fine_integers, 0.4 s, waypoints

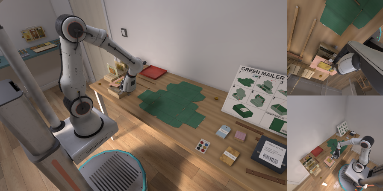R 466 149 108, 5 94 -33, -13 -32 -94, 0, tips 21 59 175, 23 75 178, 9 64 89, -14 61 79, -31 60 72. Base. Camera -144 -701 749, 55 58 -60, 66 -74 -10
46570,14885,10781,-19015,1592,465,0,2136,5899,17547,2336,7509,17777,895,6390,8926,-1405,6119,7927,-3138,5957,7204,0,0,0

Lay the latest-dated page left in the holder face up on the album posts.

46588,14976,9797,-19825,1672,459,0,2711,8783,16255,2903,4534,16324,891,6380,8895,-1421,6149,7883,-3086,5955,7210,9,-29,0
